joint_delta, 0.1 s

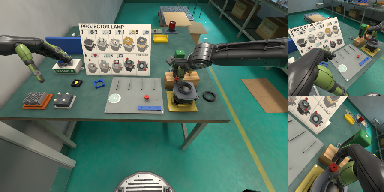R joints 110 40 -124 101 64 -48 71, 562 -177 121, 0 1 -100, 100 8 0, 29, tips 15 25 124, 24 70 125, 6 69 125, -10 40 66, -21 39 60. L joints 54 71 -26 100 111 -79 17, 440 293 287, -21 -54 -82, -93 36 1, 96, tips 15 12 123, 21 -106 124, 4 -106 125, -13 -107 122, -28 -104 102. Torso joints 398. Base. Head -1 51. Camera 99 0 553, 63 -1 -78, -2 -100 0

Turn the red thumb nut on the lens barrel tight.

R499500500504491494515493t500504500i500496500m500496500r500500500l500500500 B500500500
